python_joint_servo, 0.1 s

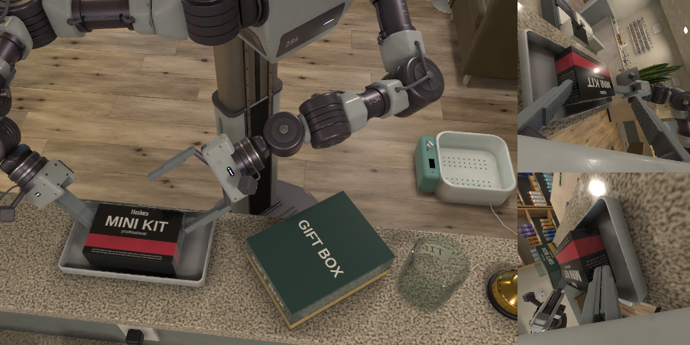R joints 95 137 -91 103 -65 35 -58, 186 -580 29, 67 30 -68, -56 -41 -72, 0. L joints 64 -21 -82 85 -28 -12 -63, 268 -453 88, -21 -94 -28, -67 -7 74, 104. Torso joints 892. Camera 718 -614 799, -46 36 -81, 62 78 -1
right.servo_j([1.663, 2.389, -1.585, 1.796, -1.129, 0.617, -1.006])
right.gripper.move(0.000)
left.servo_j([1.123, -0.370, -1.438, 1.489, -0.485, -0.210, -1.098])
left.gripper.move(0.104)
torso.move(0.892)

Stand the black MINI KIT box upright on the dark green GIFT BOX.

right.servo_j([1.631, 2.391, -1.509, 1.821, -1.149, 0.645, -0.964])
left.servo_j([1.157, -0.381, -1.400, 1.507, -0.514, -0.208, -1.056])
